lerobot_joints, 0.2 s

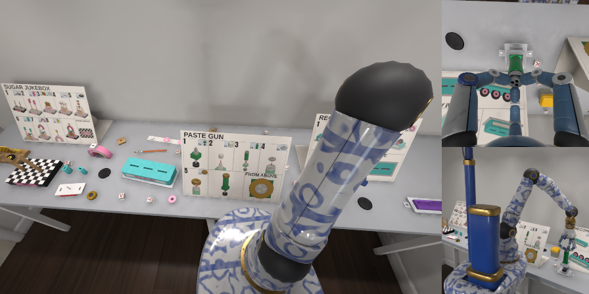R joints 27 22 -29 117 15 46 -117, 302 -313 169, 0 0 -100, 62 78 0, 18, tips 0 -17 132, 15 8 132, -15 8 132. Torso joints 542. Base. Camera 14 143 779, 60 -6 -79, -11 -99 0
{"j1.pos": 27.5, "j2.pos": 21.7, "j3.pos": -29.2, "j4.pos": 116.5, "j5.pos": 14.7, "j6.pos": 45.5, "j7.pos": -116.7, "grip.pos": 13, "thumb_x.pos": 0.0, "thumb_y.pos": -16.9, "thumb_z.pos": 131.7, "index_x.pos": 15.1, "index_y.pos": 8.0, "index_z.pos": 131.6, "middle_x.pos": -15.2, "middle_y.pos": 8.0, "middle_z.pos": 131.8, "t1.pos": 542.0, "forward.pos": 0.0, "left.pos": 0.0, "turn_left.pos": 0.0}

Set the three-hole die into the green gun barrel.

{"j1.pos": 27.5, "j2.pos": 21.7, "j3.pos": -29.2, "j4.pos": 116.5, "j5.pos": 14.7, "j6.pos": 45.5, "j7.pos": -116.7, "grip.pos": 2, "thumb_x.pos": 0.0, "thumb_y.pos": -15.9, "thumb_z.pos": 130.7, "index_x.pos": 12.3, "index_y.pos": 6.2, "index_z.pos": 130.2, "middle_x.pos": -13.2, "middle_y.pos": 7.0, "middle_z.pos": 130.8, "t1.pos": 542.0, "forward.pos": 0.0, "left.pos": 0.0, "turn_left.pos": 0.0}
